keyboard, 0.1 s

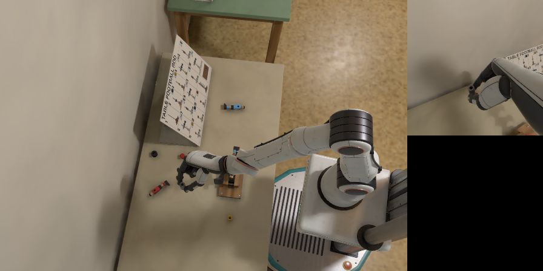R -131 1465 374, -48 76 -44, -68 -1 73, 4, tips 22 48 176, 23 83 178, 9 64 89, -14 61 79, -31 60 72. Base. Camera 1759, -4 93 36, 100 4 0

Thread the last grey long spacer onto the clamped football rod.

> d1 r8 w7 q1 x4
